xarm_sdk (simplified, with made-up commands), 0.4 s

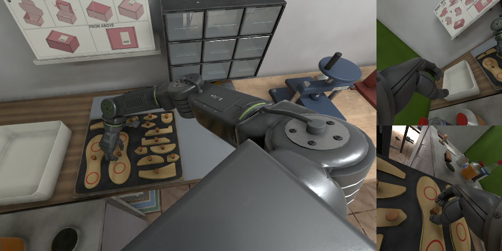R 509 -16 50, 0 0 -100, -45 90 0, 30, tips 13 18 105, 20 60 105, 6 60 105, -8 34 55, -18 34 49. L 400 340 363, 33 -9 -94, -91 24 -34, 30, tips 13 -18 105, 20 -61 106, 6 -61 106, -8 -34 55, -18 -33 50. Base. Head -40 56. Camera 108 -44 681, 43 -36 -83, -64 -77 0
right.set_servo_cartesian([509.4, -15.9, 50.0, -180.0, 0.1, -153.6])
right.set_gripper_position(318)
right.move_thumb(12.6, 17.6, 104.8)
right.move_index(19.7, 60.4, 105.2)
right.move_middle(5.6, 60.2, 105.4)
right.move_ring(-8.4, 34.1, 54.8)
right.move_little(-17.9, 33.5, 49.1)
left.set_servo_cartesian([400.3, 340.0, 363.1, -160.3, -0.2, -104.9])
left.set_gripper_position(319)
left.move_thumb(12.6, -18.2, 104.8)
left.move_index(20.3, -61.0, 105.7)
left.move_middle(5.6, -61.0, 105.5)
left.move_ring(-7.9, -33.6, 55.2)
left.move_little(-17.7, -32.6, 49.9)
base.move(0.0, 0.0, 0.0)
head.move(-40.1, 56.1)

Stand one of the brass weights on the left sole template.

right.set_servo_cartesian([493.8, -15.5, 139.4, -180.0, 0.1, -153.6])
right.set_gripper_position(319)
right.move_thumb(12.8, 16.8, 104.7)
right.move_middle(5.6, 60.3, 105.3)
right.move_ring(-8.4, 34.2, 55.7)
right.move_little(-17.9, 32.5, 50.1)
left.set_servo_cartesian([400.1, 340.0, 363.2, -160.3, -0.1, -104.9])
left.set_gripper_position(321)
left.move_thumb(12.7, -18.2, 104.8)
left.move_index(20.3, -61.7, 105.5)
left.move_little(-17.5, -32.7, 49.6)
head.move(-39.9, 56.0)
